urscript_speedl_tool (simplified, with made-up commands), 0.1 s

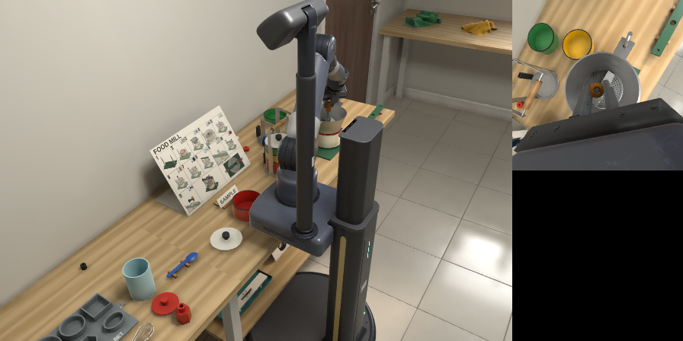R 276 976 1837, -8 87 49, 99 0 16, 23. Base. Camera 1182, -3 59 81, 100 5 0

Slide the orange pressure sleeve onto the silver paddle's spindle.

speedl(in_tool([-0.045, -0.002, 0.080, 0.00, 0.00, 0.00]), a=5)
rq_move(255)
set_base([0.000, 0.000, 0.00])
